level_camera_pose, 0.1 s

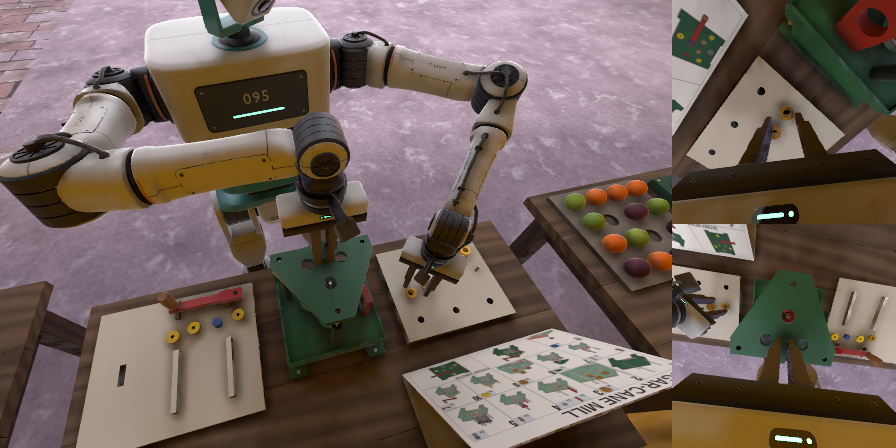R -14 493 282, 0 100 0, -97 0 -25, 12. L 219 706 317, 1 100 0, -90 1 43, 42. Base. Camera 760, 1 81 59, 100 -2 0
R496623321500600500403500475012 L555676329501600500410501543042 B500500500

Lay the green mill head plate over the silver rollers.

R496628321500600499403500475000
